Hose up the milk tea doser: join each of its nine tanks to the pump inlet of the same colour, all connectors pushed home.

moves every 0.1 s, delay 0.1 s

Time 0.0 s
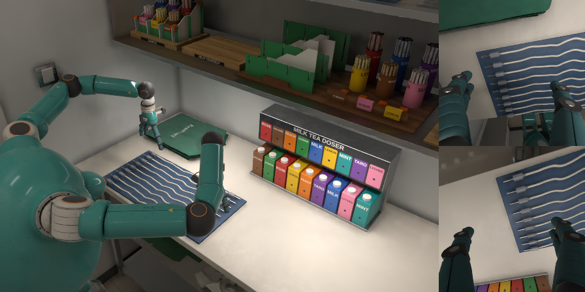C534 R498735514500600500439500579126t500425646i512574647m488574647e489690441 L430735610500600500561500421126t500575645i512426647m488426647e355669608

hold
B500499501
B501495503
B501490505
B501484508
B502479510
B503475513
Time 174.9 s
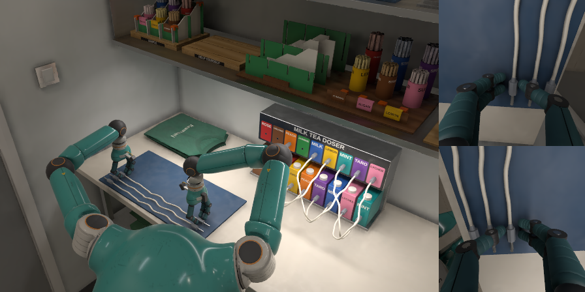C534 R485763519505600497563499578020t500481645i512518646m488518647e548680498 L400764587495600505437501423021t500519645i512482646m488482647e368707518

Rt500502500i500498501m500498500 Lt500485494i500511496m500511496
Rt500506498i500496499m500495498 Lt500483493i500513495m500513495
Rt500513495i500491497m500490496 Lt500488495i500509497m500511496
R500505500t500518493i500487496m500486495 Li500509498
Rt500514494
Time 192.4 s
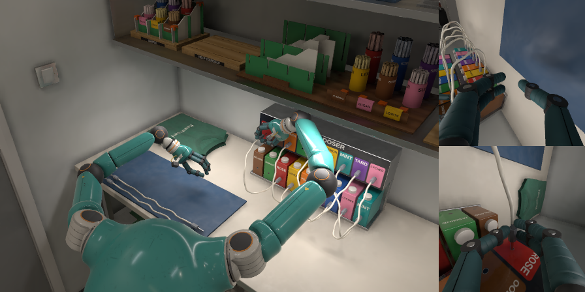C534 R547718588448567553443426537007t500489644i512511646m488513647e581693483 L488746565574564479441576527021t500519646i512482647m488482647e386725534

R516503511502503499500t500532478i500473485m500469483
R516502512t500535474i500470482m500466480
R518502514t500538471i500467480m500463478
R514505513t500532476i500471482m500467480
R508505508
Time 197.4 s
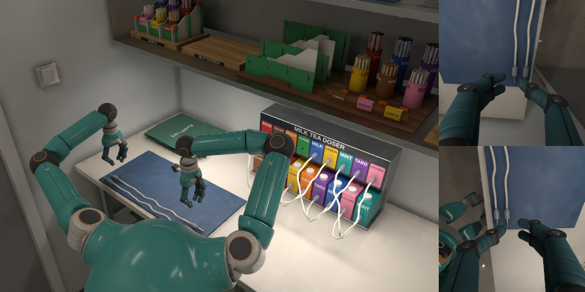C534 R480740513507600499561497580020t500481646i512518647m488518647e549668494 L396743581496600506435502424021t500519646i512482647m488482647e356699518

R499531498e497512509 L498523501
R500522499e499507505 L500516500
R500514500e499504503 L500510499
R500508500 L500506500
R500504500
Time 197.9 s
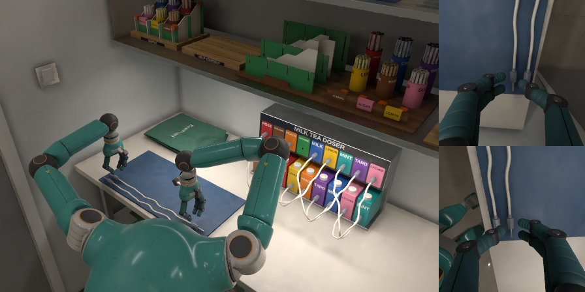C534 R480753512506600496563499577020t500481646i512518647m488518647e546674499 L395753581495600506436501423021t500519646i512482647m488482647e354703517

hold
hold
hold
R499507501500499500500 L501509499
R499514501500498500500 L501518499
R499515501 L500518500
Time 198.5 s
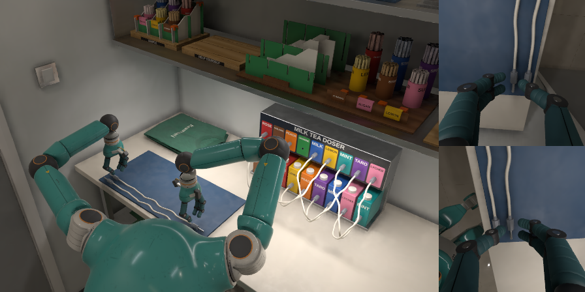C534 R479755512506600496563499578020t500481646i512518647m488518647e546675500 L395755581496600506436501423021t500519646i512482647m488482647e354704517

R500513500 L500513500
R500511500 L500511500
R500510500 L501510501
R500510501 L501510501
R501509501 L501509501e501499501
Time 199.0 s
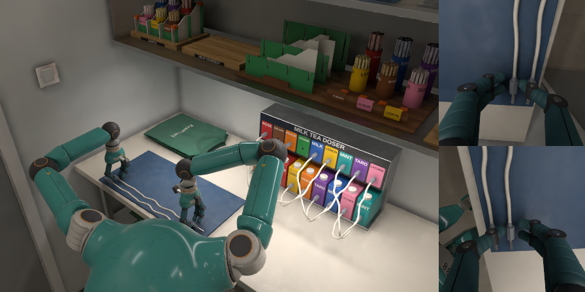C534 R479762512507600496562499579020t500481646i512518647m488518647e545678502 L396763581495600506436501423021t500519646i512482647m488482647e354707517

R501506500 L500507500
L500507500
hold
Li500501500
hold
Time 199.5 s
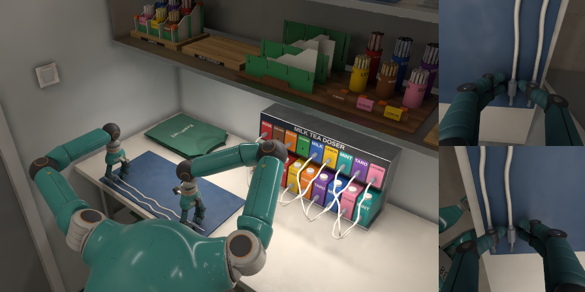C534 R479763513506600497562499579020t500481645i512518646m488518647e545679502 L396764581496600506436502423020t500519645i512482647m488482647e354706517

hold
Rt500499501
Lt500501501
Ri500500501
hold
Rt500498501
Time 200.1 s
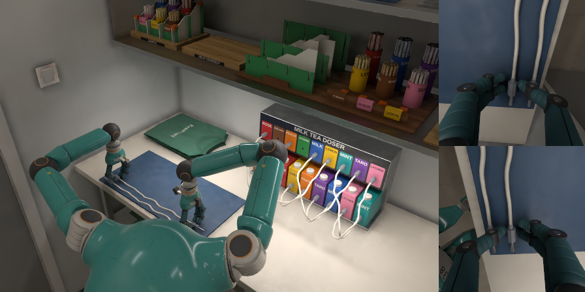C534 R479763513506600497562499579019t500482645i512518646m488518647e545679502 L396764581496600506436502423019t500518645i512482646m488482647e354706517

Rt500502500i500498500m500498500 Lt500499500i500502500m500502500
Rt500509497i500493498m500492498 Lt500492497i500507498m500507498
Rt500516494i500488496m500488496 Lt500485494i500512496m500512496
Rt500517493i500487496m500487495 Lt500484493i500513495m500513495
Rm500488495 Lt500487495i500510497
hold
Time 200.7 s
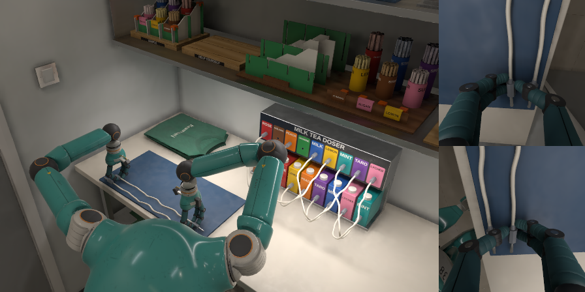C534 R479763513506600497562499578009t500488643i512512644m488514646e545679502 L396764581496600506436502423009t500512643i512488644m488485646e354706517

Ri500490497m500487495
Lm500512496
hold
hold
hold
hold
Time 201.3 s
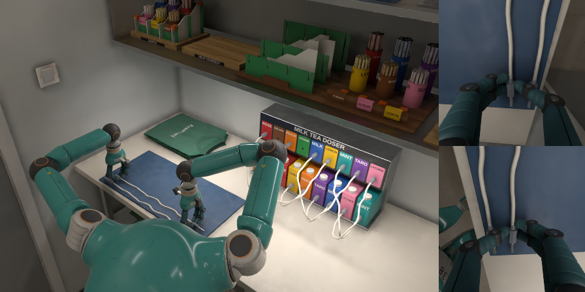C534 R479763513506600497562499578008t500488643i512512645m488514646e545679502 L396764581496600506436502423008t500512643i512488645m488485646e354706517

hold
hold
hold
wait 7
R504496504500498500500 L502496504499502499500
R507486508502497499500 L506486508500504498500
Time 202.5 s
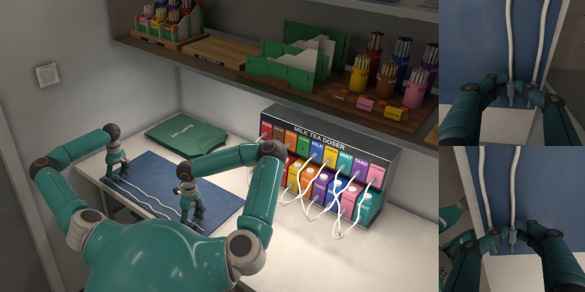C534 R479763513506600497562499578008t500488643i512512645m488514646e545679502 L396764581496600506436502423008t500512643i512488645m488485646e354706517

R510473512504495499500t500511495i500492497m500489496 L510472513501507496500t500489496i500508497m500511496
R513465513505493500500t500509497i500494498m500491497e513483485 L513463514501509495500t500492497i500506498m500509497
R516460515506492500500e516482482 L516458513501511493500
R518458516507490499500e518484481 L520458511501512492500
R519461512508487499500e520486480 L523462503502513491500i500507498
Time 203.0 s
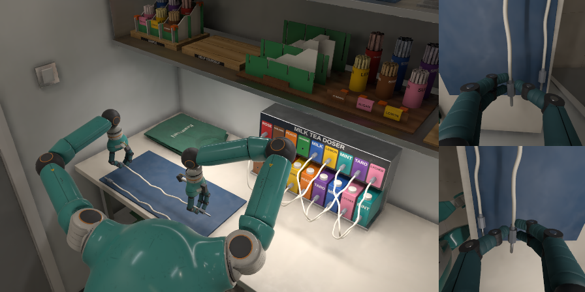C534 R486749519506600505553492584009t500487644i512512645m488514646e552672496 L402749588505600506426508433009t500512644i512488645m488486646e359703521

R519468507508486500500e522490479 L525469493502514490500
R518473503509485500500 L526475486503514489500
R517478500509485500500 L527480482503514488500
R516481499509485500500 L527483478503514488500
R516484498508485500500 L528486475503514488500t500490496i500508497m500510497
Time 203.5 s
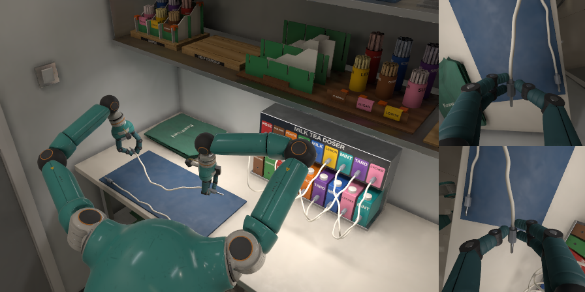C534 R496731524502597523529477593009t500487644i512512645m488514646e564668484 L416732584527596507415527455009t500512644i512488646m488486646e361700521

R516486496508485501500 L528488474502513488500i500507498
R516488495508484501500 L528489472502513488500t500489495i500508497m500511496e491500493
R516489495508484500500 L529490471503514488500t500490496i500507497m500510496e491500493
R515488494508485500500 L528490471503514488500t500489496i500508497
R515488495508485501500t500511495i500493497m500489496 L528491471503513488500t500490496i500507497
